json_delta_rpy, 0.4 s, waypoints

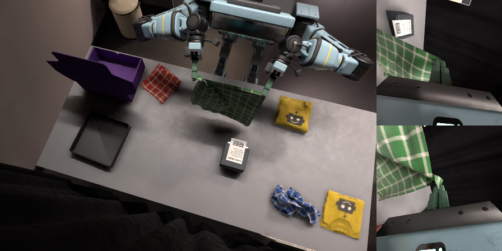R 543 -158 1174, 92 20 -34, 35 2 94, 3. L 538 131 1164, 92 -22 -33, 34 0 94, 2. Base. Camera 1033 4 2142, -28 -12 -95, -28 96 -4

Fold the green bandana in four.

{"right": {"position": {"x": -4.0, "y": -0.8, "z": -5.9}, "rotation": {"roll": -2.7, "pitch": -0.7, "yaw": 1.4}, "grip": 0.05}, "left": {"position": {"x": 2.6, "y": 13.8, "z": 4.1}, "rotation": {"roll": 3.5, "pitch": 0.1, "yaw": -0.6}, "grip": 0.03}, "base": {"forward": 0.9, "left": 0.3, "turn_left": 0.0}}
